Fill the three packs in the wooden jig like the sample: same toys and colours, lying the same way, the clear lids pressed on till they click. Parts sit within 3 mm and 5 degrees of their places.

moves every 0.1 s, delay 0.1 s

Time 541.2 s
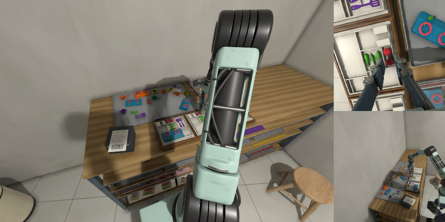C545 R550633393490599496467500594032e535521323

R472498534500526501540e490511515
R469500538501531501540
R469505538501532501540
R471509535501530501540
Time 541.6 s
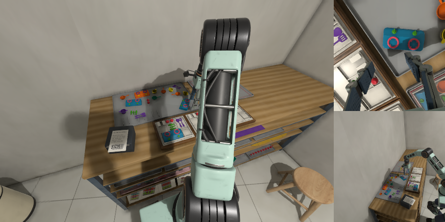C545 R539633407488599500504500600080e531525328

R481514524501522501531
R491514512501512501500
R497509505501506501500
hold
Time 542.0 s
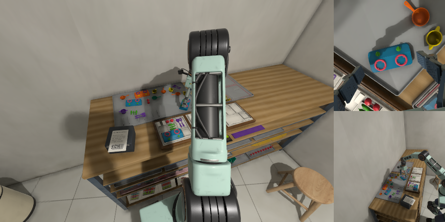C545 R531638416487599504533501595118e526532335

hold
R500500499
R500501500
R499506500500499500500
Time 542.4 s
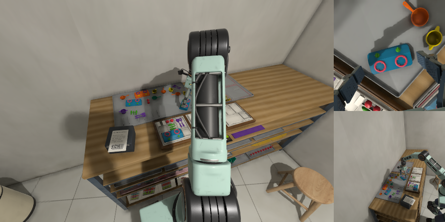C545 R531638416487599504533500595118e526532335

R499511500
R499511500
R500508501
R500506500
